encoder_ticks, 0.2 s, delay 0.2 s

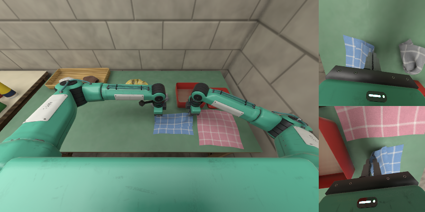R joints 49 45 -66 115 61 -95 -27, 490 -200 64, 1 0 -100, -100 1 -1, 9. L joints 72 20 -94 104 71 -84 -5, 483 6 64, -1 0 -100, 100 0 -1, 2. Torso joints 679. Base. Head 0 54. Camera 128 -1 660, 58 0 -81, 0 -100 0
2605,2559,1297,3356,2745,969,1740,9,2867,2280,974,3233,2857,1091,1993,2,679,0,0,2048,2049,2666

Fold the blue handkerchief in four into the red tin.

2670,2539,1332,3333,2806,910,1727,5,2916,2278,1019,3210,2918,1049,1957,0,679,0,0,2048,2050,2666
